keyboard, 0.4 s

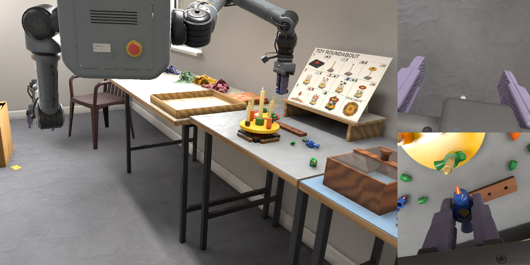R 369 303 1493, 1 100 0, -28 0 96, 23. L -733 547 1608, -12 97 20, 99 11 7, 94. Base. Camera 1300, 1 32 95, 100 -4 0

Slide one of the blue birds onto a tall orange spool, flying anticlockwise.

R> a82 r14 w3 q8 x23
